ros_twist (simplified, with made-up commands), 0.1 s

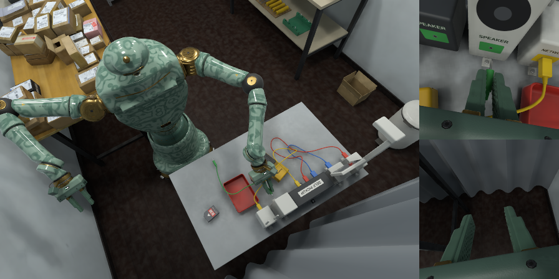R 445 -443 179, 74 9 -67, 13 -99 0, 40. L 744 276 53, 68 1 -73, 0 -100 -1, 10. Base. Camera 886 27 1104, -43 12 -90, 47 88 -11

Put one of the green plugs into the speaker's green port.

right_twist: {linear: {x: 0.000, y: 0.000, z: 0.000}, angular: {x: 0.00, y: 0.00, z: 0.00}}
right_gripper: {position: 0.040}
left_twist: {linear: {x: 0.026, y: 0.005, z: -0.003}, angular: {x: 0.00, y: 0.00, z: 0.05}}
left_gripper: {position: 0.005}
cmd_vel: {linear: {x: 0.000, y: 0.000}, angular: {z: 0.00}}
